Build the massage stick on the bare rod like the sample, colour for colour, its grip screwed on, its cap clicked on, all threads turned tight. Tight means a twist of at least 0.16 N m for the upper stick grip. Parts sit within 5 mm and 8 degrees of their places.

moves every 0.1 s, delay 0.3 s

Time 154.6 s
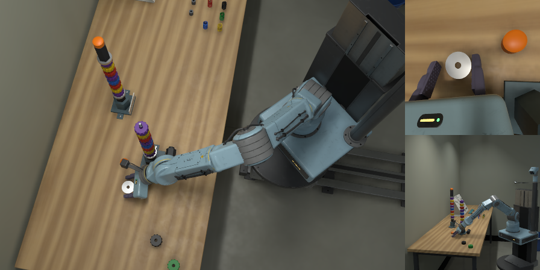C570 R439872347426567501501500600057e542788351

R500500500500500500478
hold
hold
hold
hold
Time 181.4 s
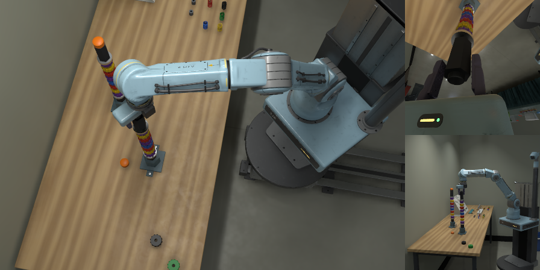C570 R464774370500600500561500579047e546728378

R490500500500447501500
R490500499500447501500
R491500497500447500500
R492501495500446500500e488507509
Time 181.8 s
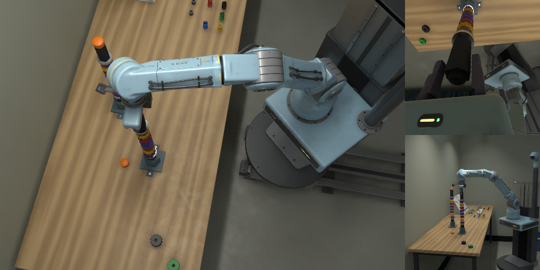C570 R460773371500600500486500599047e541730382

R493500493500446500500
R495499492501447501500
R496501491501447501500
R498501490500447500500
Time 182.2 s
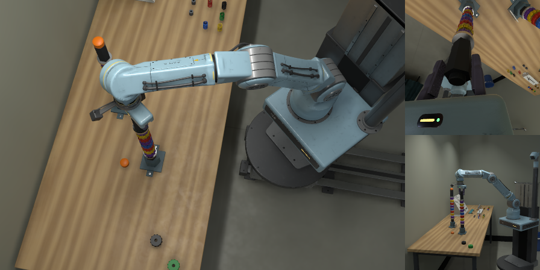C570 R457773369500600500419500559047e536733385

R500500491500447500500
R502499490500446500500
R504499490501447501500
R505500492501448501500
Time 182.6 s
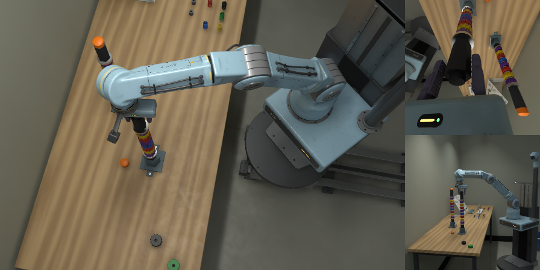C570 R456774365500600500401500483047e534735385

R507500493500448500500e504494506
R508500495500449500500e504492509
R508500497500451501500
R508500499501457501500
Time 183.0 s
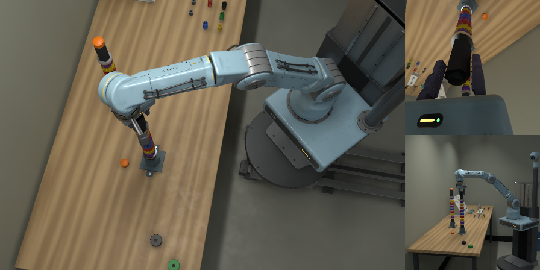C570 R458773361500600500443500418047e535733386

R507500502501466500477
R503501502500481500500
R501500502
R500500501500499500500
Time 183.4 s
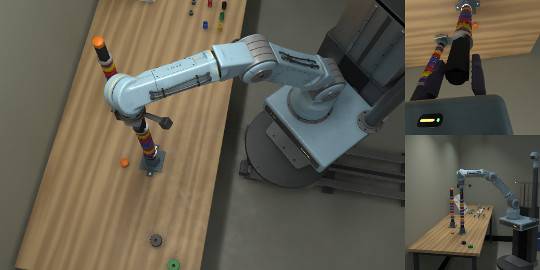C570 R461774361500600500502500400047e538730389

R500500500
hold
hold
hold
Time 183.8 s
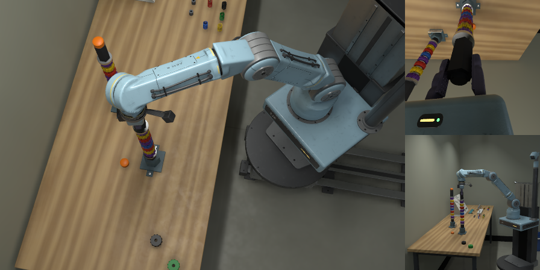C570 R461774361500600500508500400036e538729390

R498499500500514500500
R496499500500529500500
R494499501500540499500
R494499503499548499500
